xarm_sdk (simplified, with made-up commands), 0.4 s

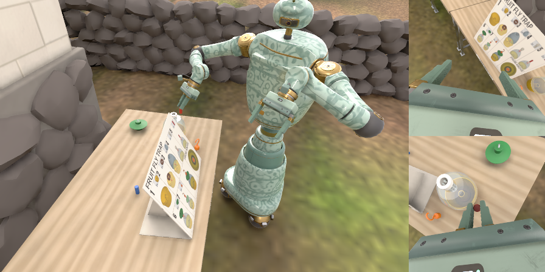R 503 -259 950, 56 -5 -83, -9 -100 0, 16. L 499 289 1139, 68 3 -74, 5 -100 1, 110. Base. Camera 1105 699 1631, -50 -61 -62, -80 60 5
right.set_servo_cartesian([502.7, -259.3, 950.4, -179.7, -34.2, -5.6])
right.set_gripper_position(122)
left.set_servo_cartesian([498.7, 288.6, 1138.8, 179.2, -42.6, 3.7])
left.set_gripper_position(850)
base.move(0.0, 0.0, 0.0)

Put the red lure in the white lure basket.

right.set_servo_cartesian([543.0, -226.6, 1009.1, -179.7, -34.3, 8.1])
right.set_gripper_position(99)
left.set_servo_cartesian([498.9, 288.7, 1138.7, 179.2, -42.5, 3.7])
base.move(0.1, 0.1, 0.0)
